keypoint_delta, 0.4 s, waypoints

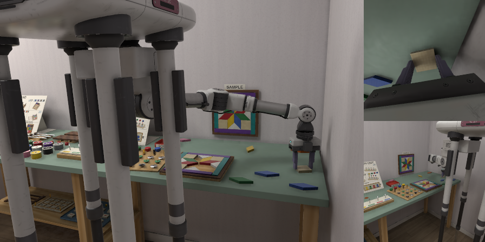R 489 458 1138, -1 100 0, 100 1 -2, 53. Base. Camera 479, -1 21 98, 100 4 0

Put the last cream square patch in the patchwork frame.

R487459500505500502495500499 B500500500
